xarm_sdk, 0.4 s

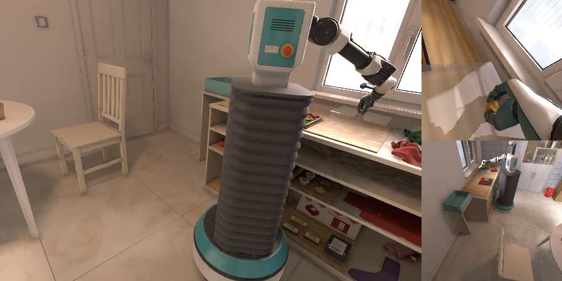R 399 -687 901, 2 0 -100, 100 -9 2, 18, tips 15 33 124, 24 64 125, 6 67 125, -10 40 60, -21 40 54. Base. Camera -1011 168 1215, 92 5 -40, 9 -99 7
arm.set_servo_cartesian([398.6, -686.5, 901.0, 179.1, 0.1, 84.8])
arm.set_gripper_position(159)
arm.move_thumb(15.0, 32.7, 123.8)
arm.move_index(23.7, 64.3, 124.8)
arm.move_middle(6.2, 67.0, 125.4)
arm.move_ring(-9.8, 40.1, 60.2)
arm.move_little(-21.3, 39.8, 54.4)
base.move(0.0, 0.0, 0.0)

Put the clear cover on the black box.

arm.set_servo_cartesian([433.5, -612.1, 922.0, 179.6, -0.1, 84.4])
arm.set_gripper_position(29)
arm.move_thumb(16.0, 40.7, 121.8)
arm.move_index(23.7, 61.3, 124.8)
arm.move_middle(6.2, 63.1, 123.8)
arm.move_ring(-9.8, 41.1, 57.2)
arm.move_little(-21.3, 40.8, 52.4)
base.move(0.0, 0.1, 0.0)
